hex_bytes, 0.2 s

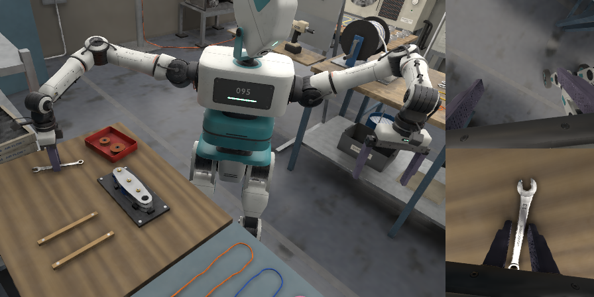R -529 832 908, 0 100 0, -36 0 93, 28. L 517 604 703, 0 100 0, -99 0 11, 128. Base. Camera 845, 6 61 79, 100 -9 0

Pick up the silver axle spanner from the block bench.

7FE80080A800800800FFF800800800800800800000800800800
